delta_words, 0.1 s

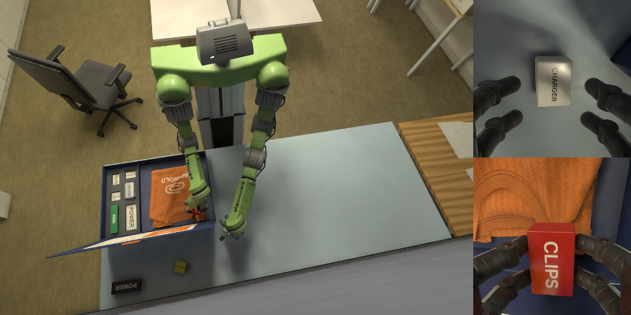R -182 1331 327, -18 98 -8, 97 19 17, 35, tips 18 -25 146, 18 26 146, -18 26 146, -18 -25 146. L 2 1394 237, -10 99 10, -71 -14 69, 58, tips 18 37 146, 18 -37 147, -18 -37 147, -18 37 146. Base. Camera 1459, 2 91 42, 100 -2 0

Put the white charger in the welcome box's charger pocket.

R right 0 close 15t500511497i500483495m500483495r500517495 L left 5 down 7 away 1 tipaway 0t500500500i500500500m500500500r500500500 B500500500
